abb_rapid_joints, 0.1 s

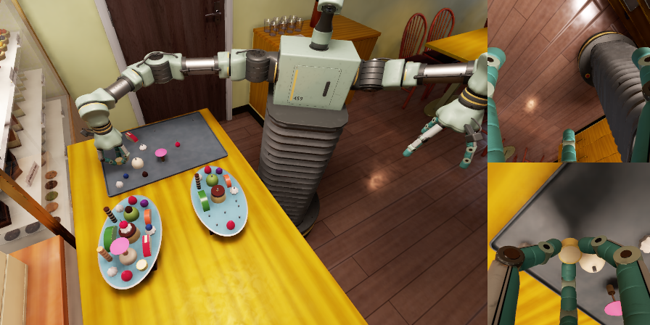R joints 86 84 -92 62 -119 101 -17, 358 -711 67, 0 0 -100, -81 59 0, 22, tips 0 -18 146, 18 10 147, -16 9 146. L joints 130 59 -102 111 -109 130 -62, 392 310 312, 0 0 -100, 35 -94 0, 142, tips 0 82 147, 71 -41 147, -71 -41 147. Torso joints 334. Base. Camera 939 -186 766, -67 -4 -74, -11 99 4
T_ROB_R: MoveAbsJ [86.1,83.7,-92.4,61.6,-118.9,101.1,-17.4], vmax, fine, tool0;
T_ROB_R: g_MoveTo 22.1;
T_ROB_R: Set_thumb [0.0,-17.6,146.4];
T_ROB_R: Set_index [18.0,10.4,146.8];
T_ROB_R: Set_middle [-16.2,9.4,146.4];
T_ROB_L: MoveAbsJ [129.9,58.6,-101.7,111.5,-109.2,129.6,-62.0], vmax, fine, tool0;
T_ROB_L: g_MoveTo 142.1;
T_ROB_L: Set_thumb [0.0,82.0,146.6];
T_ROB_L: Set_index [71.1,-41.0,146.5];
T_ROB_L: Set_middle [-71.1,-41.0,146.5];
Set_torso [333.6];
Set_base [0.0,0.0,0.0];

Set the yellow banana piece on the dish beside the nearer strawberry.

T_ROB_R: MoveAbsJ [90.2,84.1,-90.4,74.2,-125.2,108.9,-13.8], vmax, fine, tool0;
T_ROB_R: g_MoveTo 7.5;
T_ROB_R: Set_thumb [0.0,-10.2,143.8];
T_ROB_R: Set_index [8.6,4.8,142.5];
T_ROB_R: Set_middle [-7.3,4.3,141.9];
T_ROB_L: MoveAbsJ [129.8,58.5,-101.7,111.4,-109.2,129.5,-62.0], vmax, fine, tool0;
Set_base [0.1,0.2,0.0];
